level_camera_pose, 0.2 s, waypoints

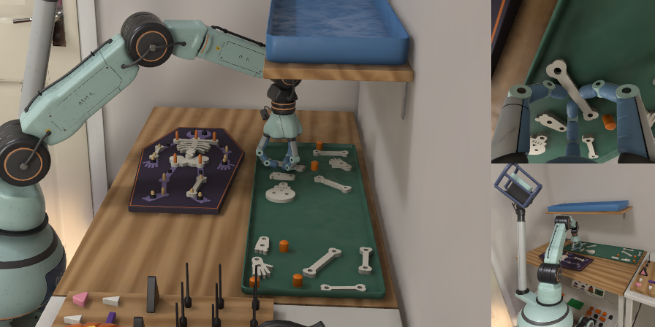R 97 743 1760, 1 100 0, 100 -1 0, 18, tips 0 -17 132, 16 10 132, -13 7 132. Base. Camera 745, 0 38 92, 100 -1 0
R524686690501600500600499500018t500500500i500500500m500500500 B500500500

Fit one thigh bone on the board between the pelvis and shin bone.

R524685690500600500600500500016i499499500m501500500
